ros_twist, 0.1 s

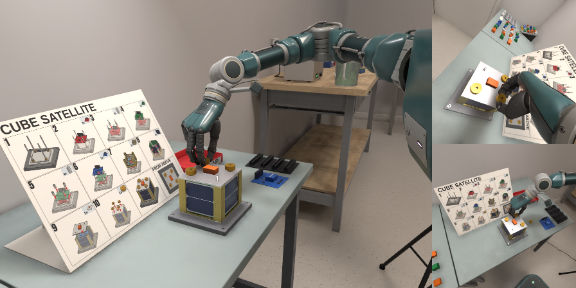R 513 -136 124, 2 0 -100, 38 93 1, 16, tips 17 32 124, 24 64 126, 6 63 125, -10 43 56, -22 41 51. Base. Camera 269 620 420, 26 -91 -31, -96 -27 -1

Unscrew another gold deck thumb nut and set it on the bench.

twist: {linear: {x: -0.005, y: -0.003, z: 0.002}, angular: {x: -0.04, y: 0.02, z: -1.20}}
gripper: {position: 0.017}
thumb: {thumb_x: 0.006, thumb_y: -0.023, thumb_z: 0.007}
index: {index_x: 0.004, index_y: 0.021, index_z: 0.005}
middle: {middle_x: 0.000, middle_y: 0.015, middle_z: 0.006}
ring: {ring_x: 0.000, ring_y: 0.000, ring_z: 0.000}
little: {little_x: 0.000, little_y: 0.000, little_z: 0.000}
cmd_vel: {linear: {x: 0.000, y: 0.000}, angular: {z: 0.00}}
